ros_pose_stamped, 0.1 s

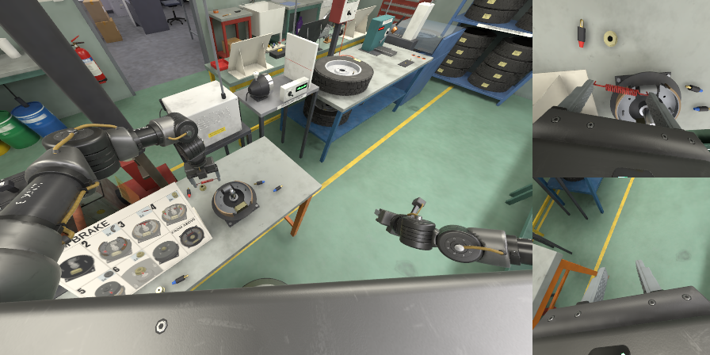R 388 -487 136, 59 -27 -76, -42 -91 0, 50. L 583 233 141, 0 0 -100, 30 -95 0, 93. Base. Camera 123 -4 785, 59 -3 -81, -5 -100 0
right_pose: {position: {x: 0.3883, y: -0.4869, z: 0.1357}, orientation: {x: 0.917, y: -0.203, z: 0.335, w: 0.073}}
right_gripper: {position: 0.0503}
left_pose: {position: {x: 0.5835, y: 0.2334, z: 0.1412}, orientation: {x: -0.989, y: -0.151, z: -0.001, w: 0.002}}
left_gripper: {position: 0.0930}
base: {forward: 0.0000, left: 0.0000, turn_left: 0.000}

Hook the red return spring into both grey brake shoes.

right_pose: {position: {x: 0.3886, y: -0.4870, z: 0.1354}, orientation: {x: 0.917, y: -0.203, z: 0.335, w: 0.073}}
left_pose: {position: {x: 0.5726, y: 0.1774, z: 0.1359}, orientation: {x: -0.975, y: -0.224, z: 0.000, w: 0.000}}
left_gripper: {position: 0.0810}
